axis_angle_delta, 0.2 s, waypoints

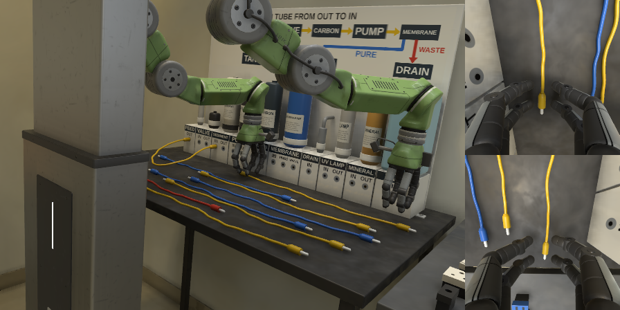R 471 -416 66, 0 3 -100, 100 4 0, 28, tips 19 -22 146, 18 22 147, -18 22 147, -18 -22 147. L 507 74 28, 0 -3 -100, -100 6 0, 28, tips 18 22 146, 18 -22 147, -18 -22 147, -18 22 147. Base. Camera -514 -714 351, 75 63 -21, 66 -75 9

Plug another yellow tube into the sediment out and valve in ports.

right position: 0.6 0.0 -0.2; rotation: -0.09 -0.99 -0.11 0.3; gripper: 2.8; thumb: 0.0 0.0 0.1; index: 0.0 0.0 0.0; middle: 0.0 0.0 0.0; ring: 0.0 0.0 0.0
left position: 0.0 0.0 -0.5; rotation: -0.13 -0.83 -0.54 0.3; gripper: 2.8; thumb: 0.0 0.0 0.0; index: 0.0 -0.1 0.0; middle: 0.0 0.0 0.0; ring: 0.0 -0.1 0.0
base: 0.0 0.0 0.0
